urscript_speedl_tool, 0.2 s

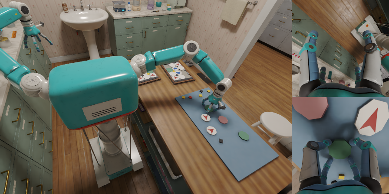R 493 740 605, 0 100 -1, -82 0 58, 63, tips 0 -38 123, 38 0 123, 0 38 123, -38 0 123. L -694 494 892, 0 100 0, 91 0 41, 126, tips 0 73 123, 73 0 123, 0 -73 123, -73 0 123. Base. Camera 768, 4 74 68, 100 -6 0

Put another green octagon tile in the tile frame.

speedl(in_tool([0.000, 0.000, 0.000, 0.00, 0.00, 0.00]), a=5) # right
rq_move(173) # right
set_thumb([0.000, 0.017, 0.000]) # right
set_index([-0.025, 0.000, 0.000]) # right
set_middle([0.000, -0.028, 0.000]) # right
set_ring([0.028, 0.000, 0.000]) # right
speedl(in_tool([0.000, 0.000, 0.000, 0.00, 0.00, 0.00]), a=5) # left
rq_move(0) # left
set_thumb([0.000, 0.000, 0.000]) # left
set_index([0.000, 0.000, 0.000]) # left
set_middle([0.000, 0.000, 0.000]) # left
set_ring([0.000, 0.000, 0.000]) # left
set_base([0.000, 0.000, 0.00])
